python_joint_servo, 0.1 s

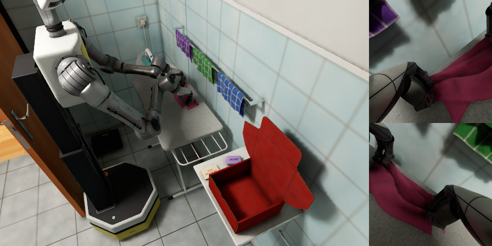R joints 30 12 -58 90 -3 -79 69, 598 16 35, 1 1 -100, 100 -1 1, 0, tips 19 51 130, 24 64 134, 6 64 133, -11 62 131. L joints 18 31 -38 98 8 -60 45, 636 226 33, 8 -1 -100, -99 8 -8, 12, tips 17 -41 130, 24 -66 133, 7 -72 134, -11 -71 131. Torso joints 896. Base. Camera 183 -1079 999, 24 67 -70, 92 -39 -6
right.servo_j([0.531, 0.206, -1.020, 1.573, -0.048, -1.371, 1.199])
right.gripper.move(0.000)
right.move_thumb(0.019, 0.051, 0.130)
right.move_index(0.024, 0.064, 0.134)
right.move_middle(0.006, 0.064, 0.133)
right.move_ring(-0.011, 0.062, 0.131)
left.servo_j([0.310, 0.548, -0.665, 1.714, 0.133, -1.041, 0.781])
left.gripper.move(0.012)
left.move_thumb(0.017, -0.041, 0.130)
left.move_index(0.024, -0.066, 0.133)
left.move_middle(0.007, -0.072, 0.134)
left.move_ring(-0.011, -0.071, 0.131)
torso.move(0.896)
base.move(0.000, 0.000, 0.000)

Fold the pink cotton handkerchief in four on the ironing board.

right.servo_j([0.530, 0.204, -1.022, 1.565, -0.042, -1.370, 1.197])
right.move_thumb(0.019, 0.060, 0.126)
right.move_index(0.023, 0.054, 0.131)
right.move_middle(0.006, 0.063, 0.133)
left.servo_j([0.308, 0.546, -0.665, 1.707, 0.127, -1.031, 0.783])
left.gripper.move(0.002)
left.move_thumb(0.016, -0.048, 0.129)
left.move_index(0.024, -0.061, 0.133)
left.move_middle(0.007, -0.069, 0.133)
left.move_ring(-0.011, -0.068, 0.131)
